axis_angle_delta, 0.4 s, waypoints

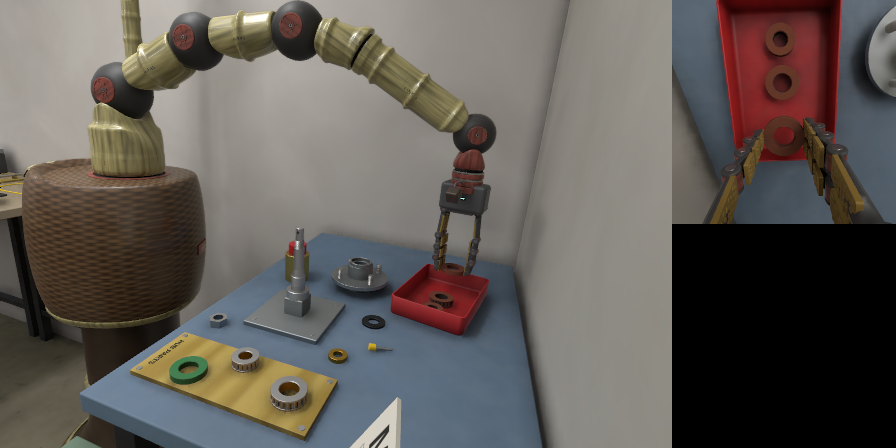R 814 -166 76, 0 0 -100, -84 55 0, 49. Base. Camera 522 -939 378, 3 96 -28, 100 -2 6

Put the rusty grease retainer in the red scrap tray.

position: 0.0 0.0 -2.5; rotation: 0.22 0.61 -0.76 0.4; gripper: 4.0
base: 0.0 0.1 0.0
